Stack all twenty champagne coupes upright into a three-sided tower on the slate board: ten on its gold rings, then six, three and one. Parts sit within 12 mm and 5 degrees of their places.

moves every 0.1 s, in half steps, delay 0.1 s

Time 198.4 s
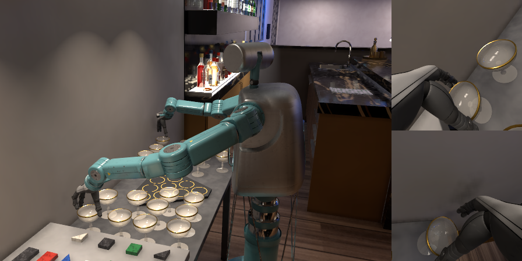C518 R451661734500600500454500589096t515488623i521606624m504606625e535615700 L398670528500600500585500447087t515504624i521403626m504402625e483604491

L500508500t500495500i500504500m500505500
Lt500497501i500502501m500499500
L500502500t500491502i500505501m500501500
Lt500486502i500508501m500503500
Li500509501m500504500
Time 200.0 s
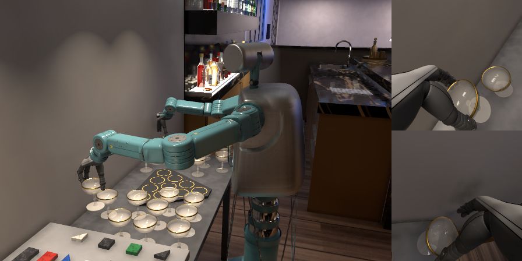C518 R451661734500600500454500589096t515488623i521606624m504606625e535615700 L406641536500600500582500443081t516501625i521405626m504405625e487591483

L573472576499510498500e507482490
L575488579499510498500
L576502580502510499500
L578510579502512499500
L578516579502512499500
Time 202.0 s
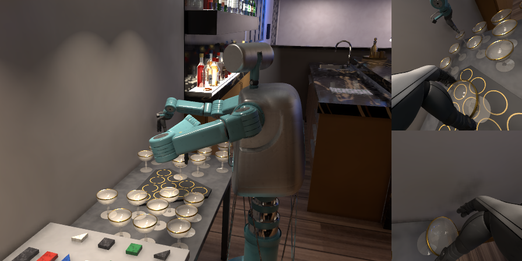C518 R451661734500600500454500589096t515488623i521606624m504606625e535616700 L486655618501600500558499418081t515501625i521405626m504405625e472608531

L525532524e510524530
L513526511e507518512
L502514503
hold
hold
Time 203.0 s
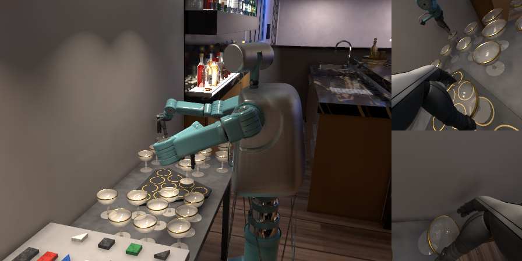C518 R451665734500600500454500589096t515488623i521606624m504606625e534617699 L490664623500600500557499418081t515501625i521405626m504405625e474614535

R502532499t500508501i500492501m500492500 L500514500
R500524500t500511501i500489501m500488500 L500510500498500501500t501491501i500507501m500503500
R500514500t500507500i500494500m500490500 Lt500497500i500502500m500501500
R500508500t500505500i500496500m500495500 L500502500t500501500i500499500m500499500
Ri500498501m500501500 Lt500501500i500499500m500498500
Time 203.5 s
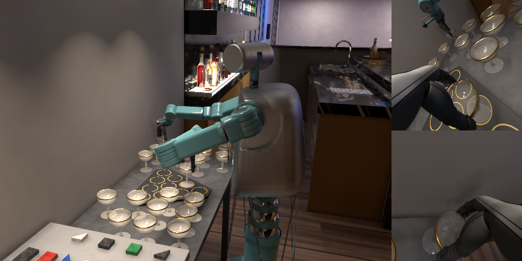C518 R451671734500600500454500589083t515497624i521596625m504595625e534619697 L490667623500600499557499418082t515502625i521404625m504405625e475615536

Rt500508501i500495501m500499500 Lt500501500i500498500m500498500
Rt500513502i500492501m500497500 Lt500502500i500498500m500497500
Rt500514502i500491501m500496500 Lt500505500i500495500m500494500
Rt501514501i499490501m500494500 Lt500505500
hold
R500500500
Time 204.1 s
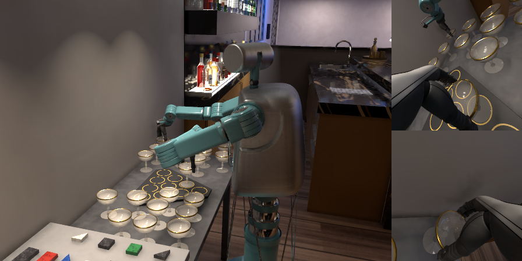C518 R451671734500600500454500589080t515500625i521595626m504595625e534619697 L490667623500600499557499418096t515508624i521397625m504398625e475615536

R500490500 L500490500
R500476500 L500478500t500501500
R499450498 L500466500
R500432493500498500500 L498462497
R503414480500492500500 L486468488e489474485
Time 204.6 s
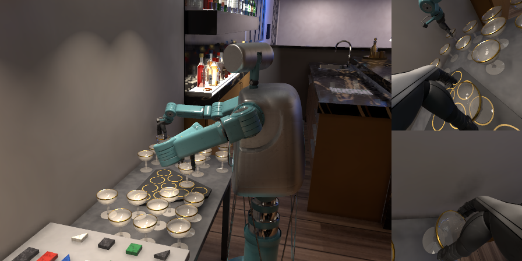C518 R451664734500600500454500589080t515500625i521595626m504594625e535617700 L490662623500600499557499418096t515509624i521397625m504397625e474612536

R510408466500486500500 L471476477e489474468
R515412442500476500500 L453482463e491476447
R519424424500470500500e529488526 L436486450500498500500e495476432
R523442409499464498500 L422490441500496500500e501474420
R524460401499462498500 L415492435500496500500e507474418
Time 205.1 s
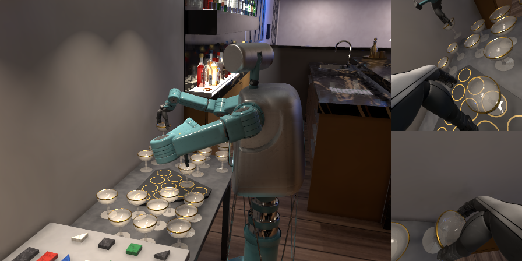C518 R454644722500600501440499580080t515500625i521595626m504594625e540614705 L480657615500600499558499418096t515509624i521397625m504397625e472607526

R526476394499460498500 L414496434500496500500e509476421
R527486391497460500500 L413500432500494500500e512478429
R527494391497460500500 L412500433500494500500
R526500389499460498500 L413500432500494500500
R526506389499460498500 L413502432
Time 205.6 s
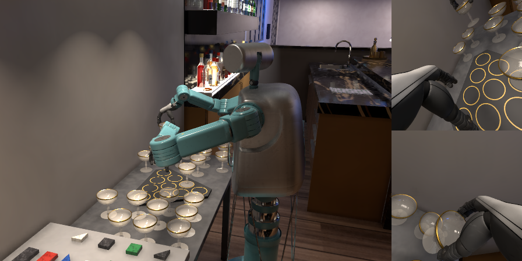C518 R461637692500600501414499550080t516500625i521595626m504594625e545616707 L455656596500600499562499421096t515509624i521397625m504397625e476600503

R526510389499460498500 L413502432500496500500
R527514391500460500500 L412502433500494500500
R527520391499462498500t499514501 L414504434500494500500e509486478
R525526395497462500500 L414504434498494501500e505486486
R524534398497462500500 L414506434500494503500e505490489
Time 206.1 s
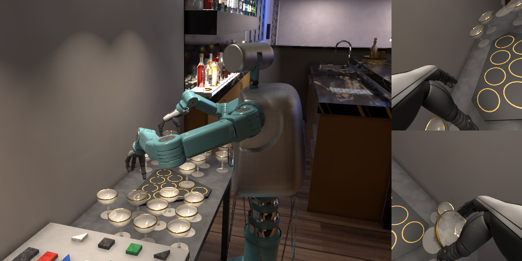C518 R468641663500600501401500517080t515500625i521595626m504594625e543622702 L432657578501600499565499424096t515509624i521397625m504397625e479596495

R524548408500466500500 L415508435e502498496
R520558419500474500500 L419508438500496500500
R515564442499482498500 L432510448
R510562466499490498500 L448510459
R504548485 L467512475
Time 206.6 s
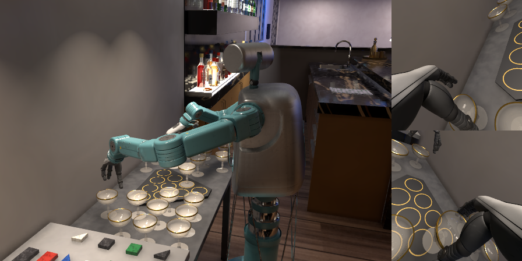C518 R474656642500600501400500492080t514500625i521595626m504594625e544630696 L411659562501600500568499427096t515509624i521397625m504397625e478597496

R501532494 L482512486
R500516500 L492508493
Re502496506
hold
hold
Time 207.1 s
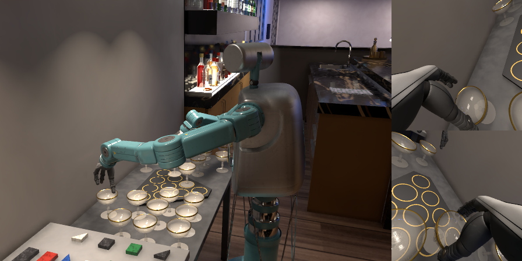C518 R474662641500600500400501491080t514500625i521595626m504594625e546631696 L408661559500600500568499426096t515509624i521397625m504397625e478598497

R502508499 L500516503
R502518496 L500530503
R502522496t501514501 L500538503
R502520499 L500536500t500497500i500501500m500503500
R502514499 L500532500t500495500i500507500m500509500
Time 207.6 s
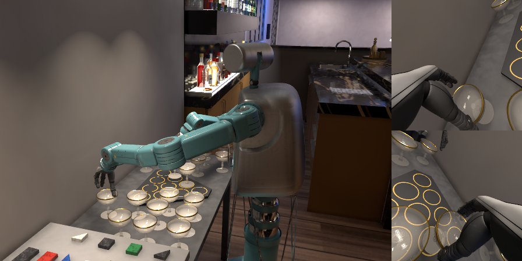C518 R474665640501600500400501491080t515500625i521595626m504594625e547633695 L407667560500600499568499426096t515509624i521398625m504398625e478602499

R500510500t501510501i500493501m500496500 L500524500i500510500m500505500
R500506500t500503500i500498500m500499500 L500514500i500504500m500505500
R500504500t500499500i500501500m500501500 L502508499t500501501i500499500m500501500
Ri500501500m500502500 L502506499t500496501i500502501m500502500
Rt500499500i500502500m500502500 Lt500491502i500506501m500503500
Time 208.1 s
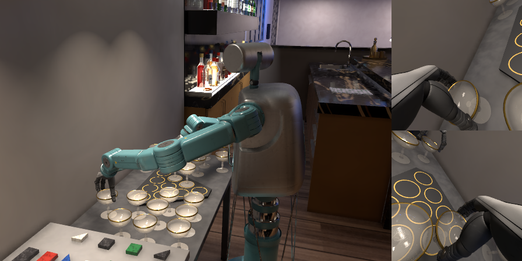C518 R474668640500600500400500491083t515498624i521596626m504595625e547634695 L408671560500600499568499427086t515506625i521404626m504405625e478604500

Rt500498500i500502500m500503500 Lt500488502i500508501m500504500
Rt500494500i500505500m500506500 Lm500504500
Ri500505500m500506500 Li499507501m500505500
Li499508501
R500498500
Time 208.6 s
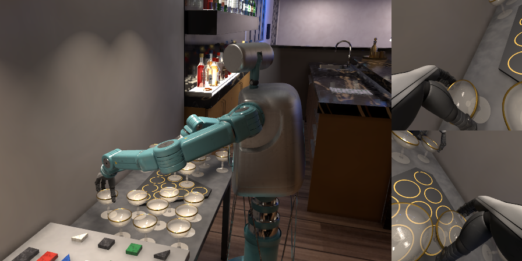C518 R474668640501600500400501491096t515491624i521603625m504602625e547634695 L408672560500600499568499426082t515503625i521405626m504406625e478604500

R500490500 L500490500
R500478500 L500478500
R500466500 L504466505
R497460502 L511460512
R487464509500498500500 L526460525e501474487
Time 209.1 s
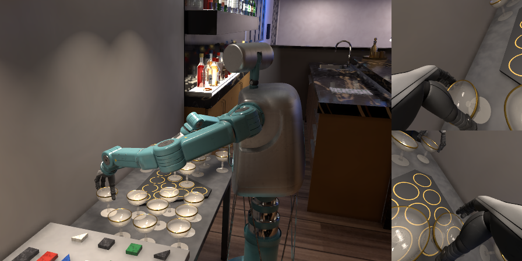C518 R474662640500600500400500491096t515491624i521602625m504603625e545632695 L408667560500600499568499426082t515503625i521406626m504406625e478601498

R474470522500496500500 L541464542e498474491
R457480536500490500500 L558470559
R441486548500482500500 L570474568
R428492558500472500500 L575480572
R422496562500466503500 L576484573
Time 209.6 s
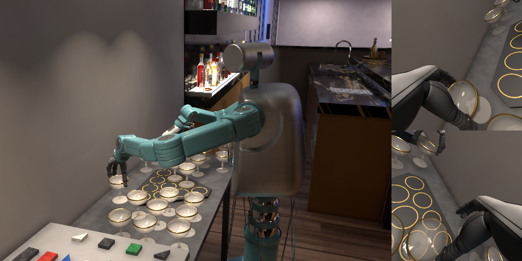C518 R464656649501600501402501481096t515491624i521602625m504603625e541625698 L422658574500600499568500426082t515503625i521406626m504406625e478597497

R418502565500466503500 L577488575
R420504564500464500500 L577490575
R422506562500464500500 L574492574e484504539
R425510560501468502500 L574494574e483504547
R438514551501478502500 L577496575e483510555
